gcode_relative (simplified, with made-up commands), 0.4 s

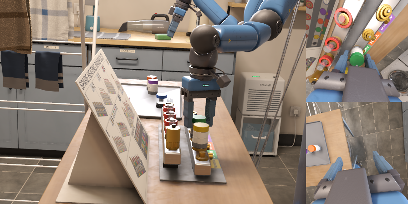R 518 -323 1072, 34 0 -94, 0 -100 0, 94. L 457 661 957, 0 0 -100, -93 -38 0, 52. Base. Camera 581 1864 1338, 0 -96 -27, -100 -1 5

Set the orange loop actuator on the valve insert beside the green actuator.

T2 G91 G1 X0.4 Y-1.0 Z8.6
